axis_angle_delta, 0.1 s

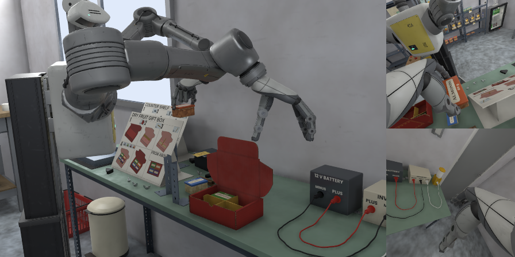R 495 -472 381, 0 0 -100, 94 -34 0, 104, tips 9 -10 133, 25 112 135, 7 113 135, -11 113 131. L 436 285 349, -13 26 -96, 90 43 0, 53, tips 11 -4 134, 17 -97 136, 7 -48 67, -11 -46 60. Base. Camera 61 -1326 613, 24 95 -22, 96 -26 -5

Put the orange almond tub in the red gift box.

right position: 0.0 0.0 0.0; thumb: 0.0 0.0 0.0; index: 0.0 0.0 0.0; middle: 0.0 0.0 0.0; ring: 0.0 0.0 0.0
left position: 0.2 -0.7 -0.1; rotation: 0.02 0.04 -1.00 1.5; gripper: 3.7; thumb: -0.1 -1.4 0.0; index: 0.0 1.4 0.0; middle: 0.0 0.0 0.0; ring: 0.0 0.0 0.0
